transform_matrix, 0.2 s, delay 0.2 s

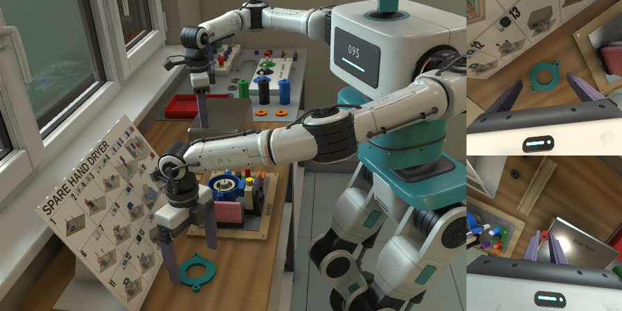R 452 -330 142, 0 -1 -100, -15 -99 1, 24. L 607 140 39, -1 0 -100, -80 -59 1, 118. Base. Camera 712 955 764, -22 -84 -50, -95 30 -8
right matrix: 0.989 -0.150 0.002 0.452 -0.150 -0.989 -0.010 -0.330 0.003 0.010 -1.000 0.142; gripper: 0.024
left matrix: 0.593 -0.805 -0.012 0.607 -0.805 -0.593 0.003 0.140 -0.010 0.008 -1.000 0.039; gripper: 0.118
base: 0.000 0.000 0.000

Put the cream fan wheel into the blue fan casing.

right matrix: 0.994 0.113 -0.001 0.461 0.113 -0.994 0.003 -0.228 -0.001 -0.003 -1.000 0.140; gripper: 0.015
left matrix: 0.595 -0.804 -0.005 0.607 -0.804 -0.595 0.002 0.140 -0.005 0.003 -1.000 0.039
